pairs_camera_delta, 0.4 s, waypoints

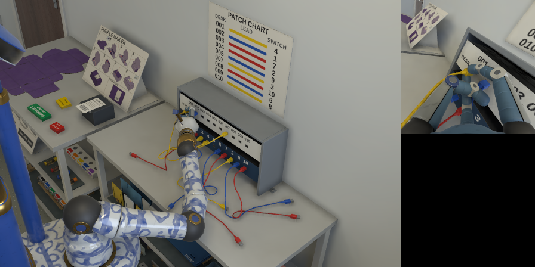R -58 -87 1971, -4 -59 81, 100 2 6, 16, tips 0 25 96, 11 1 142, -11 2 143. Base. Camera 1291, 0 -80 -59

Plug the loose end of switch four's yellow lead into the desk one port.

position x=+6 y=-2 z=+3 rotation rx=+0.0 ry=+0.0 rz=+0.1 grip=-15 thumb thumb_x=+0 thumb_y=+0 thumb_z=+0 index index_x=-15 index_y=+0 index_z=-7 middle middle_x=+15 middle_y=-1 middle_z=-7 | base forward=+0 left=+0 turn_left=+0.0
